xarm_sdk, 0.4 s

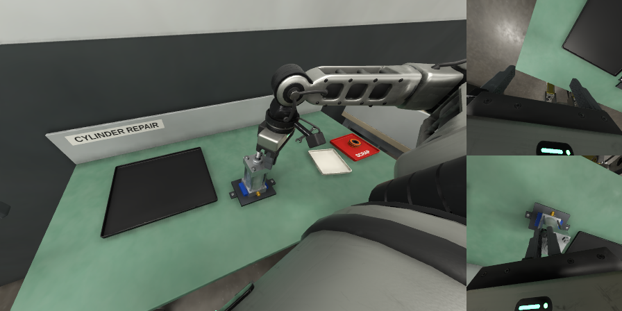R 298 -291 157, 0 0 -100, -34 94 0, 12. L 395 257 253, 0 0 -100, 0 -100 0, 110. Base. Head -33 45. Camera 108 -44 477, 59 -39 -71, -54 -84 0
right.set_servo_cartesian([298.2, -291.4, 157.2, 179.9, 0.0, -160.4])
right.set_gripper_position(93)
left.set_servo_cartesian([394.8, 256.9, 252.9, 180.0, 0.0, 0.0])
left.set_gripper_position(850)
base.move(0.0, 0.0, 0.0)
head.move(-33.0, 44.9)

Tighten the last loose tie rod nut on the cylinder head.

right.set_servo_cartesian([298.2, -287.2, 157.1, 179.9, 0.0, -205.8])
right.set_gripper_position(0)
left.set_servo_cartesian([394.9, 256.8, 252.8, 180.0, 0.0, 0.0])
head.move(-32.9, 44.9)
